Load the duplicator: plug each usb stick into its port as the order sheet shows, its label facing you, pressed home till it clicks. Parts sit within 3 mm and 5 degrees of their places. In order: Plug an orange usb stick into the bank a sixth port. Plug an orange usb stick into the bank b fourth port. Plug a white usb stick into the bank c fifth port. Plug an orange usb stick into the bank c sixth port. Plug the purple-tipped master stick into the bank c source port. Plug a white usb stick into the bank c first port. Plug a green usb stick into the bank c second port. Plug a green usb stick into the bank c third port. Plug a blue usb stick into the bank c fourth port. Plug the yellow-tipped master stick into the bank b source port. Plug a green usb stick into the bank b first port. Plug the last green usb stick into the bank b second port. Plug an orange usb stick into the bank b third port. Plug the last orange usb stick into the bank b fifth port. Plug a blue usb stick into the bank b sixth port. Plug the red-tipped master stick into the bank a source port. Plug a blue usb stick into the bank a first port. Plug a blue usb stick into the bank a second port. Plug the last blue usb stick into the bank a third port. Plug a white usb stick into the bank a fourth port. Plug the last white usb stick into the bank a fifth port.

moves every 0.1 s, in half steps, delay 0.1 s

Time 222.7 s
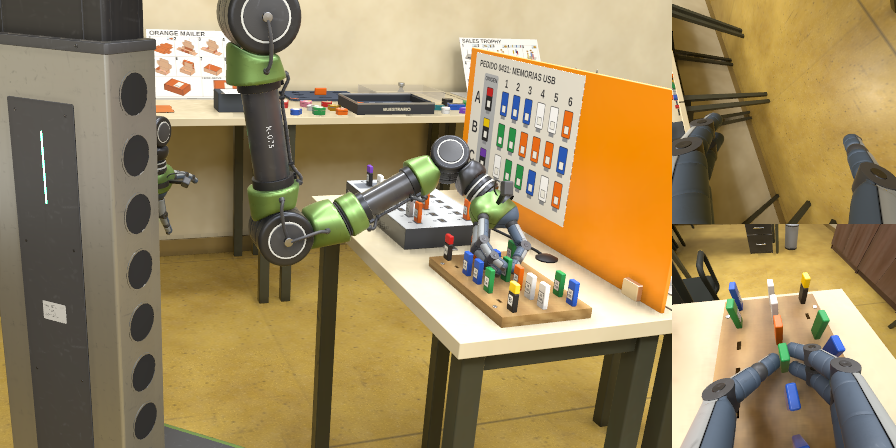C518 R579617552509562422402490481006t500488645i512510646m488512646e480611566 L407642704527569567474572436126t500575645i512426647m488426647e365612600

R499484499
R499466499
R499444499
R499424499
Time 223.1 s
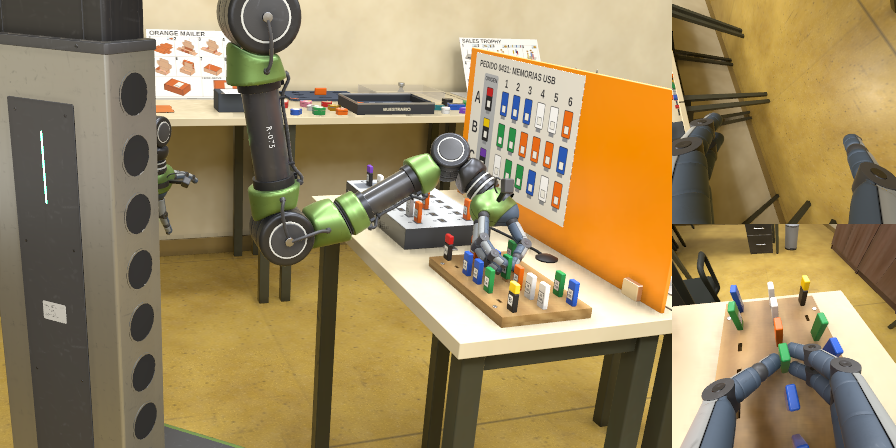C518 R579615552509562422402490481005t500489644i512510646m488511646e481611567 L407642704527569567474572436126t500575645i512426647m488426647e365612600

R499412501
R496408507
R480424534
R465442567
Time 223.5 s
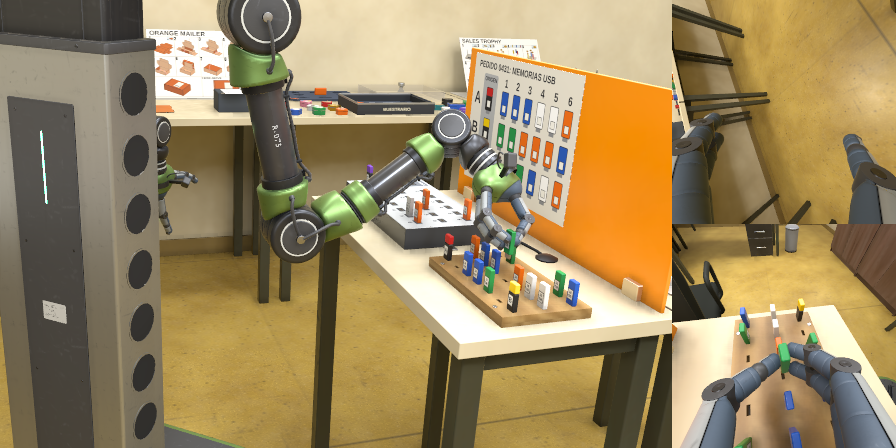C518 R579602552509562422402491481005t500489644i512510646m488511646e486610569 L407642704527569567474572436126t500575645i512426647m488426647e365612600

R450462599
R442476619
R435484629
R432488635
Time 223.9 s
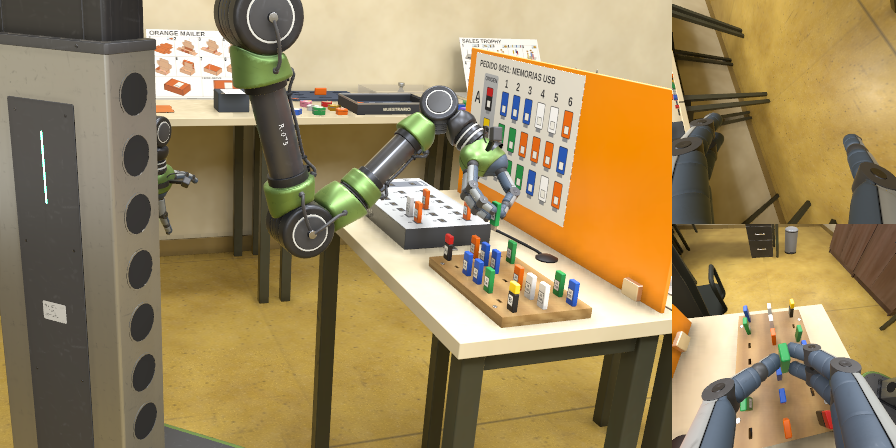C518 R573595565510562422402491480005t500489644i512510646m488511646e488609573 L407642704527569567474572436126t500575645i512426647m488426647e365612600

R430490636
R432492638
R432492638
R432490638
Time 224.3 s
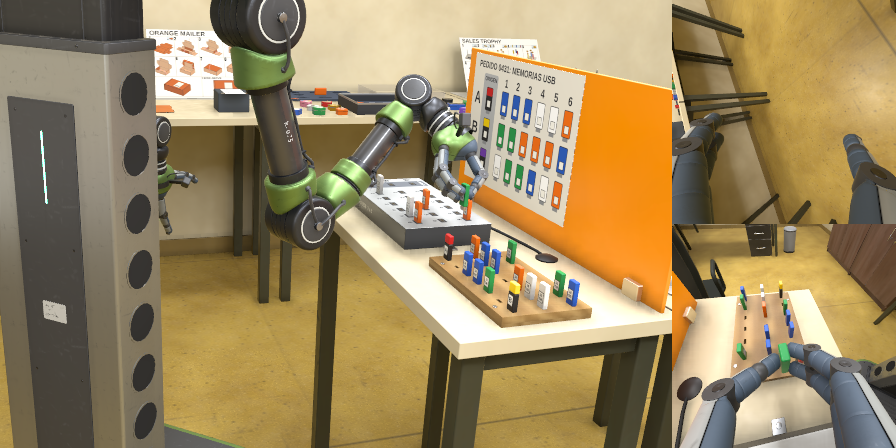C518 R563593587510562422402491480005t500489644i512510646m488511646e488608580 L407642704527569567474572436126t500575645i512426647m488426647e365612600

R432490638
R432492638
R430492636
R430490636501498499500
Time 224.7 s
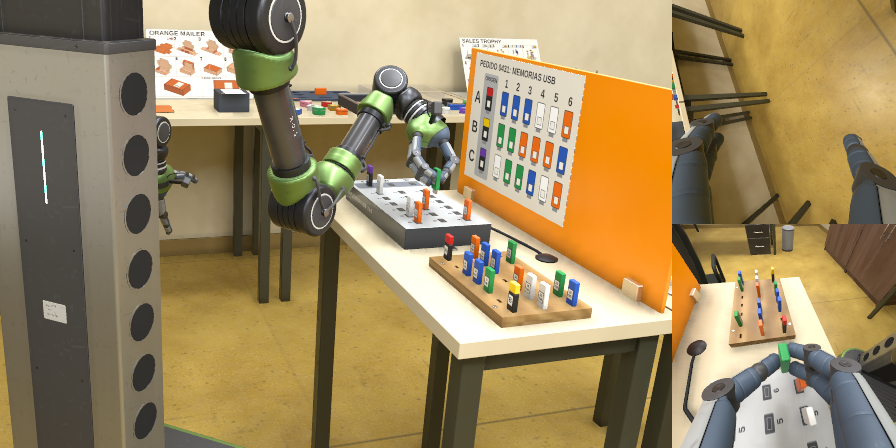C518 R552592609510562422402491480005t500489644i512510646m488511646e489605591 L407642704527569567474572436126t500575645i512426647m488426647e365612600

R430490636501494496500
R432492635501490493500
R435496626501490490500
R440504615503490491500
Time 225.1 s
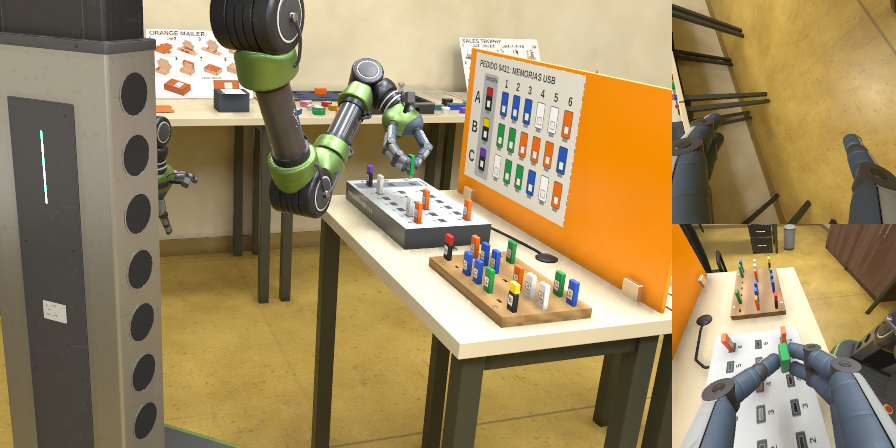C518 R542591631513561422403493478005t500489644i512510646m488511646e487600604 L407642704527569567474572436126t500575645i512426647m488426647e365612600

R454526587
R469550557501500501500
R485564530503504506500
R494564511501506507500t500506499i500493498m500494498
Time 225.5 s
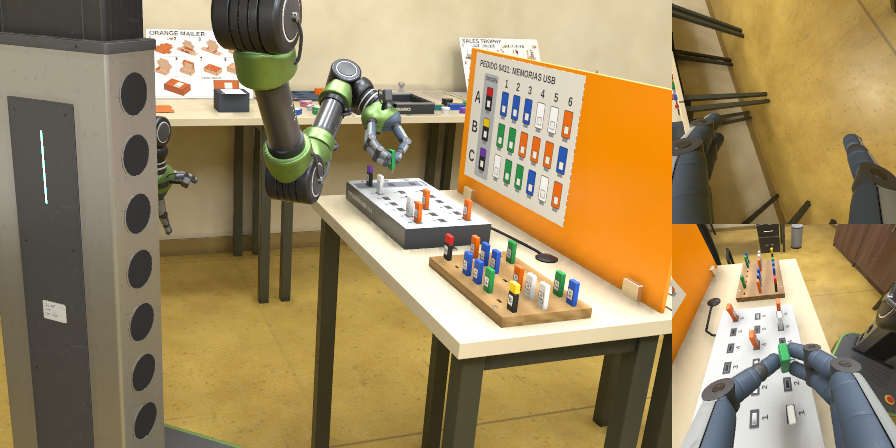C518 R534594647518561423404496474005t500489644i512510646m488511646e484597611 L407643704527569567474572436126t500575645i512426647m488426647e365612600

R497554503501506507500
R499540499500506506500
R499524499
hold
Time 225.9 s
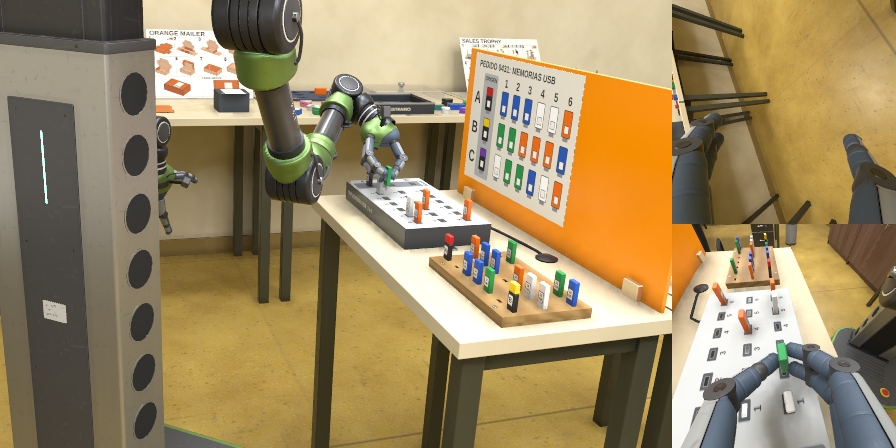C518 R533603649513562423403493477005t500488646i512510646m488511646e484597611 L407642704527569567474572436126t500575645i512426647m488426647e365612600

hold
hold
hold
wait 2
R500506494504500493500t500514493i500490495m500491496
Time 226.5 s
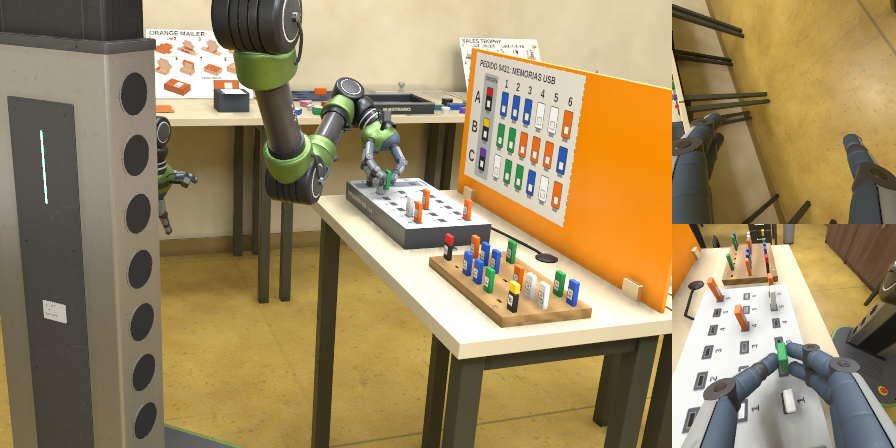C518 R533605649512562423403492478005t500488646i512510646m488511646e484597610 L407642704527569567474572436126t500575645i512426647m488426647e365612600

R501514493507498487500t500522487i500483491m500484492
R500518492504498487500t500524485i500481490m500482491
R500518494t500524486i500480490m500481491
R499518496t500523487
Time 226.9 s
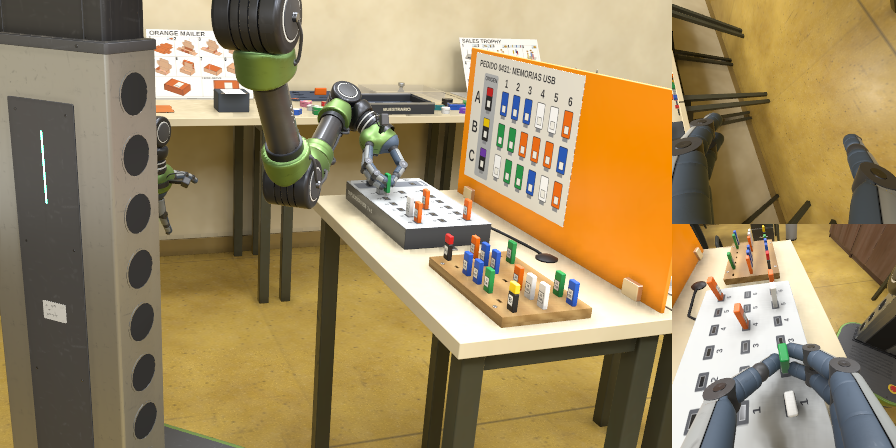C518 R533607648516563424403498477003t500490644i512509646m488510645e483599608 L407642704527569567474572436126t500575645i512426647m488426647e365612600

R499518499
R500520500
R501524499
R501524499
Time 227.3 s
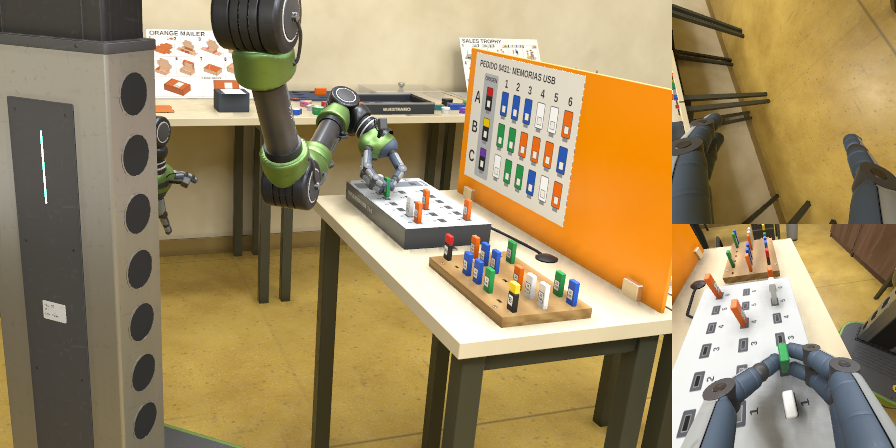C518 R533609648517563424403499477003t500490644i512509646m488510645e482599607 L407642704527569567474572436126t500575645i512426647m488426647e365611600

hold
R500506497
R500498497
R500496497
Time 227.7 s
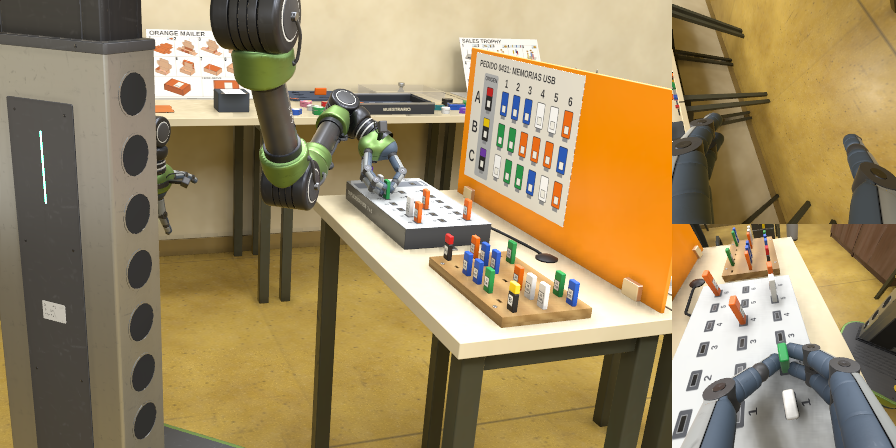C518 R533610648517563424403499477003t500490644i512509646m488510645e482599607 L407642704527569567474572436126t500575645i512426647m488426647e365611600

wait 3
Rt500513494i500490496m500490496
Rt500501500i500499500m500499500
Rt500499500i500501500m500501500
R500496497t500498500i500502500m500503500
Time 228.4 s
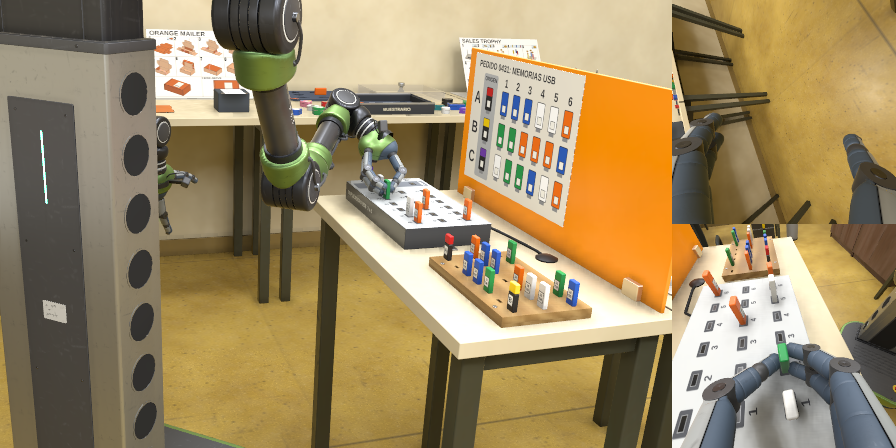C518 R533610648517563424403498477005t500488645i512510646m488511646e482599607 L407642704527569567474572436126t500575645i512426647m488426647e365612600

R500484497t500497499i500503499m500503499
R500466497m500503500
R500444500i500502500m500501500
R500428494t500498501i500503501m500501501
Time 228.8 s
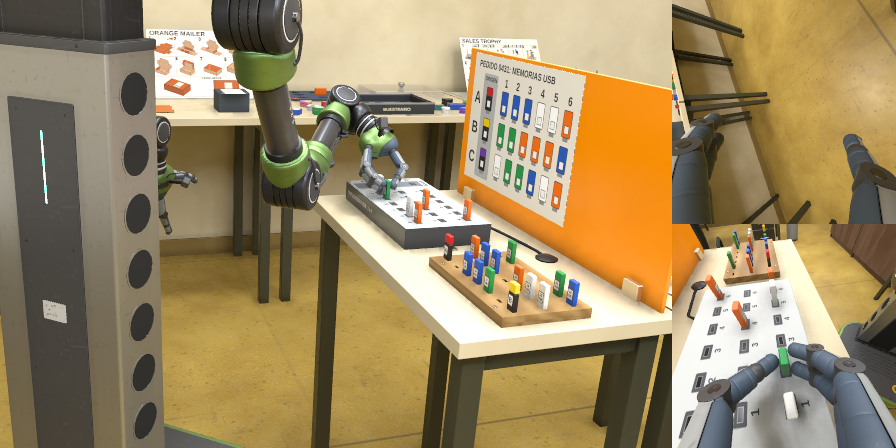C518 R533607648517563424403498477011t500486644i512513645m488515645e483599607 L407642704527569567474572436126t500575645i512426647m488426647e365612600

R510430470t500497501i500503501m500502501
R519444438
R532466402500502503500i500502500
R540484377
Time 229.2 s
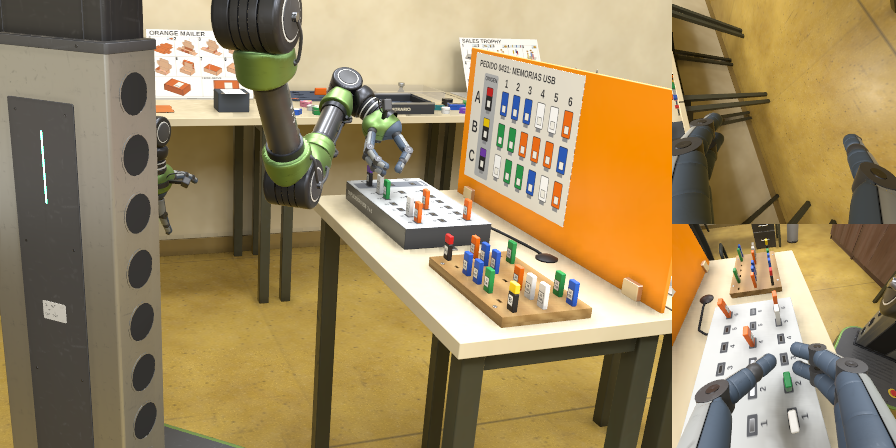C518 R535597643517563424403498477016t500483645i512516646m488516646e484599608 L407643704527569567474572436126t500575645i512426647m488426647e365612600

R546496362i500501500
R546504357497502503500
R546506354
R546506354497502503500
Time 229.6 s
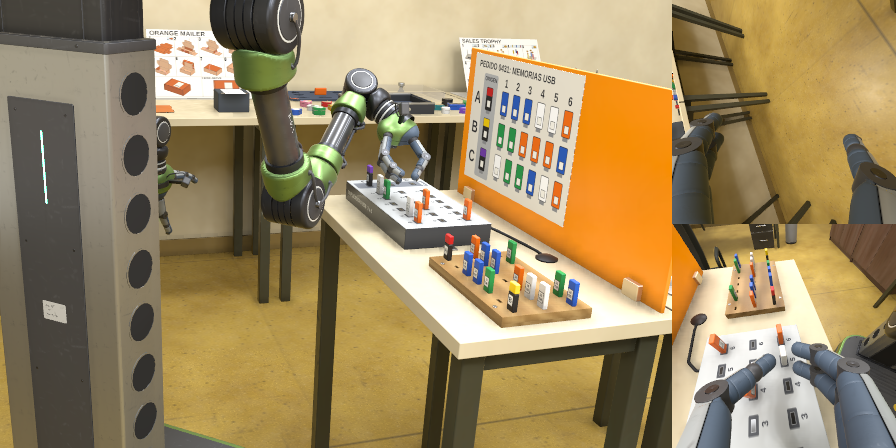C518 R542596621515564424402496478017t500483645i512517646m488516646e484604596 L407642704527569567474572436126t500575645i512426647m488426647e365612600

R546506354
R546506354497500503500
R544506355
R544506355499500501500
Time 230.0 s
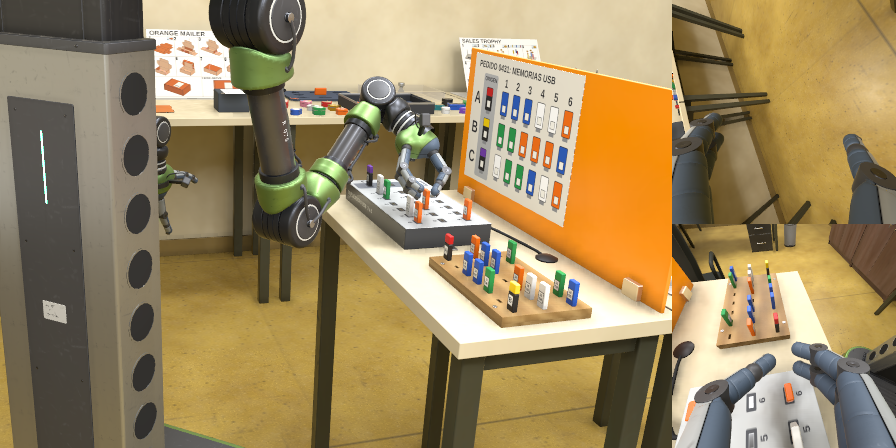C518 R550598598513563424402494479017t500483645i512517646m488516646e482609582 L407642704527569567474572436126t500575645i512426647m488426647e365612600

R546506357499502501500
R547506355499502501500
R547506355497502503500
R546504354
